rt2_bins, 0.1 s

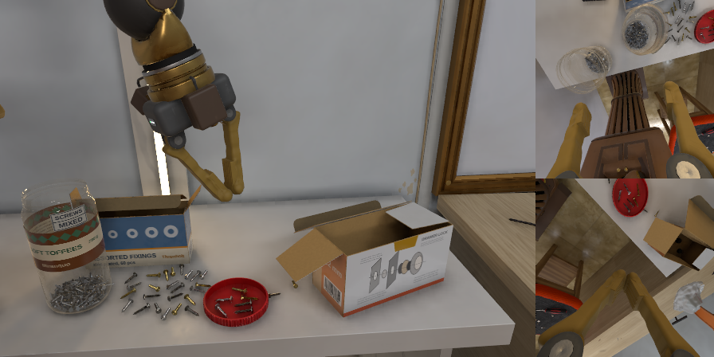R 328 -434 276, 7 -30 -95, 51 -81 29, 0. L 422 -81 355, 0 0 -100, 0 -100 0, 100. Camera -94 -462 457, 92 -5 -38, -6 -100 -2

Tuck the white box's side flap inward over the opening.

0 134 124 117 116 127 148 255 128 128 128 128 128 128 0
